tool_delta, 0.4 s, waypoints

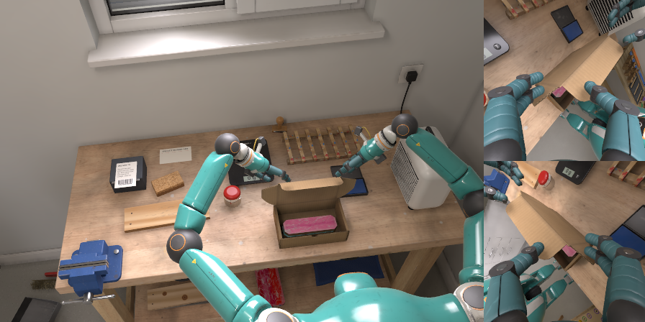R 283 1090 854, -62 78 -4, 54 47 70, 63, tips 0 -41 146, 12 39 146, -12 39 147. L 68 1091 833, 62 78 11, 69 -47 -55, 62, tips 0 40 145, 12 -40 147, -12 -39 146. Base. Camera 2194, -3 77 64, 100 4 0

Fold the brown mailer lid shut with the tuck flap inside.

R501501502499500500501t500500500i500500500m500500500 L500500500500500500501t500500500i500500500m500499500 B500500500
